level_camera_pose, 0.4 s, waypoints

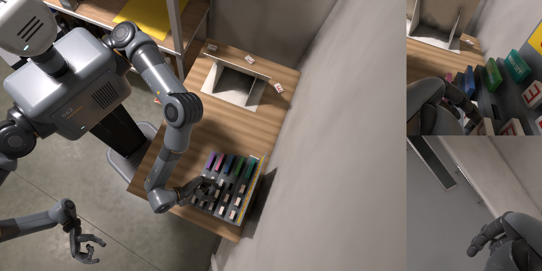R -395 1030 -130, 93 21 -29, -26 -14 -95, 23, tips 16 19 123, 26 74 125, 6 44 75, -13 40 67. L 42 994 87, 79 52 -32, -26 -19 -95, 14, tips 16 -26 123, 25 -67 124, 6 -45 63, -14 -43 57. Base. Camera 1145, 0 95 31, 100 0 0
R401757218593521471474486405023t500500500i500500500m500500500r500500500 L511749272579552468474481405014t500500500i500500500m500500500r500500500 B500500500

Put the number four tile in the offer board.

R401757217593521471474486405024 L511749272579552467473482406000t502493498i500507498
